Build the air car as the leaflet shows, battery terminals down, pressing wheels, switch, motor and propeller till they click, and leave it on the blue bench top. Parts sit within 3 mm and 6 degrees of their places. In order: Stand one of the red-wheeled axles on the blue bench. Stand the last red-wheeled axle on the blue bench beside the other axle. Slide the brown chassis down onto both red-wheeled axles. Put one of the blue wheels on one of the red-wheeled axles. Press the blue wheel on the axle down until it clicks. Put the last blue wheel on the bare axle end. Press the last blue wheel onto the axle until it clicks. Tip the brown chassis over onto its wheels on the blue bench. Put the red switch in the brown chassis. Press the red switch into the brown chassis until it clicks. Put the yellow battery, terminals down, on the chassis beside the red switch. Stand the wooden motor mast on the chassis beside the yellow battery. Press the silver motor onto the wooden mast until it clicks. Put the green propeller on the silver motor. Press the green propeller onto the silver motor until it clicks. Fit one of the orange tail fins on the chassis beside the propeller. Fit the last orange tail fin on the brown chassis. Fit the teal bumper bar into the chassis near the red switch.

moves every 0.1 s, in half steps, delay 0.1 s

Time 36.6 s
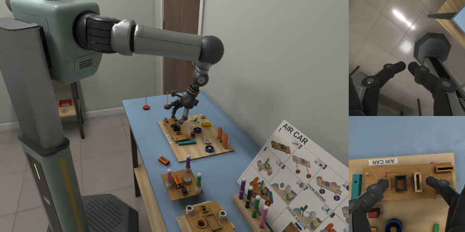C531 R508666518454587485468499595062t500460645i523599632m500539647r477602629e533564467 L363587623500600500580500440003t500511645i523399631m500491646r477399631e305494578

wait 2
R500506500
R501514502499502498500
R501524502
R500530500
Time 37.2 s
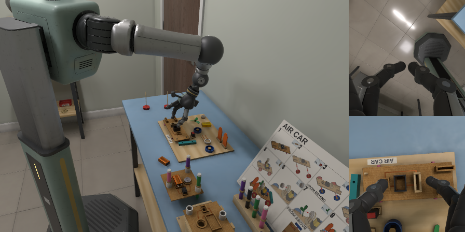C531 R509667518454588485468499595062t500460645i523599632m500539647r477602629e533565467 L362587623500600500580500440003t500511645i523399631m500491646r477399631e305494578

R499526498
R499518498500500500500
hold
R499502498
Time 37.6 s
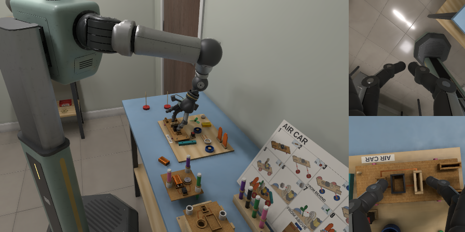C531 R509673518454588485469500595062t500460645i523599632m500539647r477602629e532568470 L363587623500600500580500440003t500511645i523399631m500491646r477399631e305494578

hold
hold
Rt500508500i500502498m500492500
hold
Rm500494500
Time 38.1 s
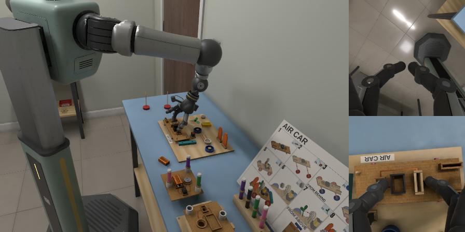C531 R509673518454588485468500595055t500462645i523598633m500535647r477602629e532568470 L362587623500600500580500440003t500511645i523399631m500491646r477399631e305494578

hold
Rt500505499m500496500
Rt500506499m500494500
Rt500507498m500492499
Rt500507498m500490498
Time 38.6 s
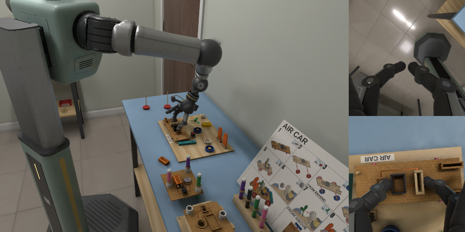C531 R509673518454588485468500595050t500466645i523598634m500533647r477602629e532568470 L362587623500600500580500440003t500511645i523399631m500491646r477399631e305494578

Rt500508498m500489497
Rm500488498
hold
hold
R499486498
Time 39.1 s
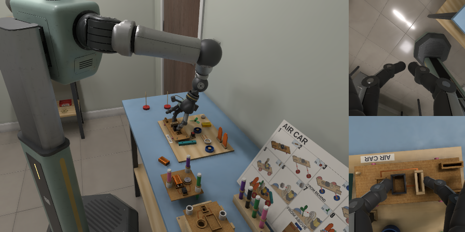C531 R509673518454588485468500595048t500467645i523598634m500533647r477602629e532568470 L362587623500600499580500440003t500511645i523399631m500491646r477399631e305494578

R499470498e503480498
R499442498505496502500
R498420501514492501500
R489416513531484499500
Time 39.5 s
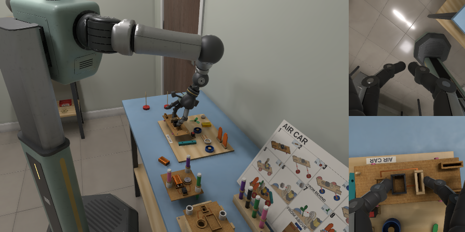C531 R509665519454588487467497594048t500467645i523598634m500533647r477602629e533564467 L363587623500600499580500440003t500511645i523399631m500491646r477399631e305494578

R480426530545476495500
R472450545553472493500
R468476554557470491500
R465486561559468488500
